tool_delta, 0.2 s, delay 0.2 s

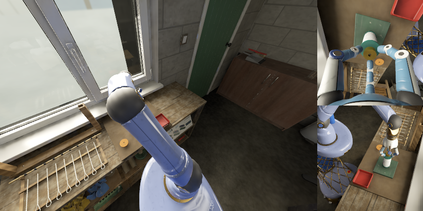R -178 559 483, -1 100 -1, 36 0 -93, 41, tips 0 -29 146, 25 14 146, -24 14 147. Base. Camera 742, 0 73 68, 100 0 0

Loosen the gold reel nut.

R500500500500500500493t500505500i496498500m504498500 B500500500
